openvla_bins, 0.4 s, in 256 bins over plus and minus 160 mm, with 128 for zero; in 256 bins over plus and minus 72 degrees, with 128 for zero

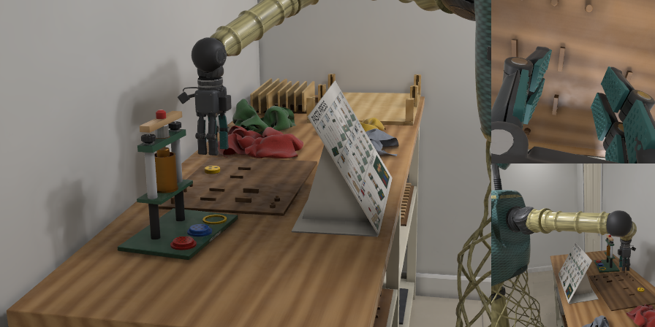R -83 -47 2065, 4 96 27, 38 -26 89, 54. Base. Camera 643, -4 -96 -27

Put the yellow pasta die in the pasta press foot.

122 130 205 128 128 128 124 128 128 128
